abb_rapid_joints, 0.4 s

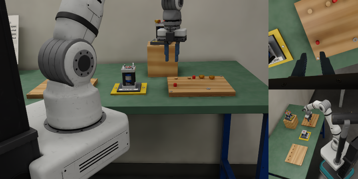R joints -2 28 102 1 49 -18, 590 21 141, 0 1 -100, 33 -94 -1, 29. Torso joints 522. Base. Camera -334 -542 383, 72 61 -33, 63 -78 -4
MoveAbsJ [-2.1,28.4,102.2,0.7,49.3,-17.7], vmax, fine, tool0;
g_MoveTo 28.8;
Set_torso [522.5];
Set_base [0.0,0.0,0.0];

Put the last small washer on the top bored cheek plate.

MoveAbsJ [7.8,37.1,96.4,0.3,46.2,-27.3], vmax, fine, tool0;
Set_base [0.1,0.0,0.0];
